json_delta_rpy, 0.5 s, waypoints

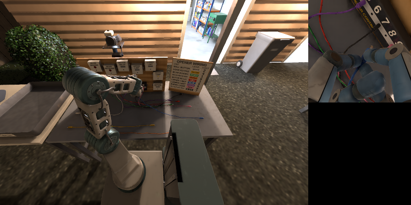R 91 -537 161, 15 -61 -78, -97 -23 -1, 2, tips 0 -9 157, 23 0 157, 0 12 157, 24 0 99. Base. Head -90 48. Camera -60 84 727, 0 -67 -74, -100 0 0

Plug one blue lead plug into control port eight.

{"arm": {"position": {"x": -3.5, "y": -60.3, "z": -29.8}, "rotation": {"roll": -6.0, "pitch": -0.8, "yaw": -10.9}, "grip": 0.00, "thumb": {"thumb_x": 0.0, "thumb_y": 5.4, "thumb_z": -2.8}, "index": {"index_x": 3.0, "index_y": 0.0, "index_z": 1.0}, "middle": {"middle_x": 0.0, "middle_y": -6.6, "middle_z": -3.3}, "ring": {"ring_x": -0.3, "ring_y": 0.0, "ring_z": 0.1}}, "base": {"forward": -0.4, "left": -0.1, "turn_left": 0.0}, "head": {"pan": 0.1, "tilt": 0.0}}
